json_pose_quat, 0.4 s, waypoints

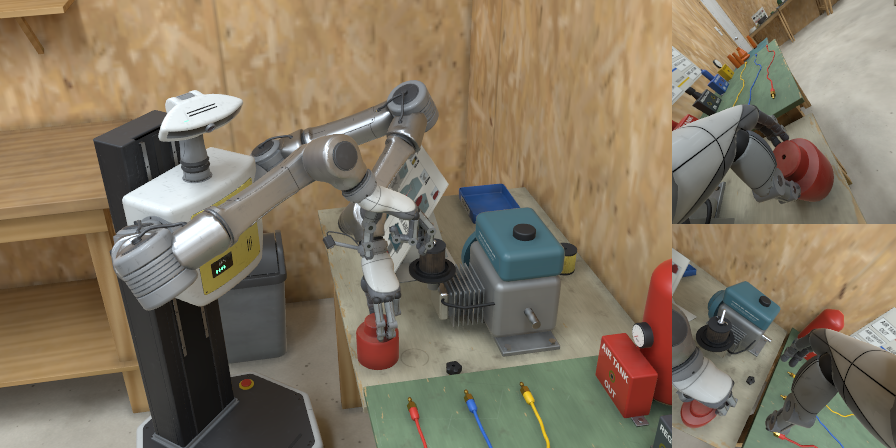R 603 -66 329, 0 0 -100, 78 63 0, 83, tips 11 1 134, 26 100 135, 7 101 135, -11 44 71. L 531 -14 92, 0 0 -100, -76 65 0, 65, tips 12 -10 134, 26 -91 135, 7 -91 135, -11 -45 66. Base. Camera 1143 -1070 1045, -48 72 -50, 85 53 -5
{"right": {"position": [0.603, -0.066, 0.329], "rotation": [0.001, 0.432, 0.902, -0.002], "gripper": 0.083, "thumb": [0.011, 0.001, 0.134], "index": [0.026, 0.100, 0.135], "middle": [0.007, 0.101, 0.135], "ring": [-0.011, 0.044, 0.071]}, "left": {"position": [0.531, -0.014, 0.092], "rotation": [0.000, -0.419, 0.908, 0.000], "gripper": 0.065, "thumb": [0.012, -0.010, 0.134], "index": [0.026, -0.091, 0.135], "middle": [0.007, -0.091, 0.135], "ring": [-0.011, -0.045, 0.066]}, "base": [0.000, 0.000, 0.000]}

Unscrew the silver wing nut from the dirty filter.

{"right": {"position": [0.602, -0.067, 0.330], "thumb": [0.011, 0.002, 0.134], "middle": [0.007, 0.100, 0.135], "ring": [-0.011, 0.044, 0.070]}, "left": {"position": [0.531, -0.014, 0.108], "rotation": [0.000, -0.418, 0.908, -0.001], "gripper": 0.066, "index": [0.025, -0.091, 0.135], "ring": [-0.011, -0.044, 0.070]}}
